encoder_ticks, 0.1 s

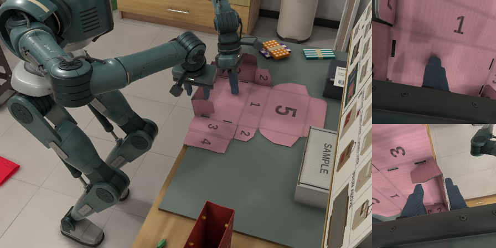R joints 98 41 -99 101 -72 66 -34, 464 -92 92, 0 37 -93, -100 0 0, 40. L joints 89 25 -98 88 81 -64 67, 540 43 26, 25 -21 -95, -1 -98 21, 0. Torso joints 301. Base. Camera 755 -1030 851, -25 70 -67, 94 33 0
3165,2512,916,3193,1225,2803,1662,40,3058,2331,930,3049,2971,1318,2807,0,301,0,0,2048

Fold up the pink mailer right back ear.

3194,2455,883,3074,1227,2882,1608,0,3047,2326,923,3038,2968,1324,2802,0,300,0,0,2048
